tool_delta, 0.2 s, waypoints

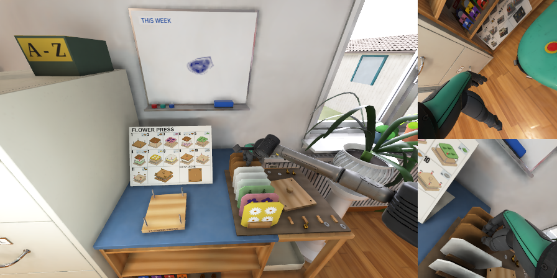R 185 448 562, 1 99 15, -4 -15 99, 0, tips 15 40 125, 24 54 126, 6 55 125, -10 40 64, -21 39 57. L -375 936 -92, -17 92 -35, 7 -34 -94, 96, tips 15 12 123, 21 -106 124, 4 -106 125, -13 -107 122, -28 -104 102. Base. Head -3 26. Camera 1392, 0 50 87, 100 0 0

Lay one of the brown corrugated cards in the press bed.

R500505475500500500500t502515494i498492497m500494497r500500497l501500498 L500500500t500500500 B500500500
